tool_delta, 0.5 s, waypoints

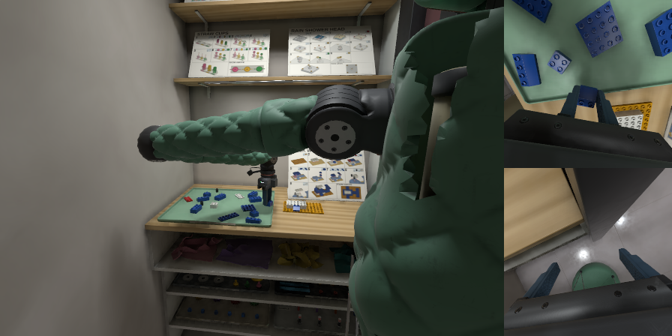R 586 447 780, 11 94 32, 95 0 -32, 110. L 72 412 1108, 0 100 0, 49 0 87, 30. Base. Camera 472, 0 22 98, 100 0 0

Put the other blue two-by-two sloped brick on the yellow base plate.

R501500501 L463589496500500570490 B500500500
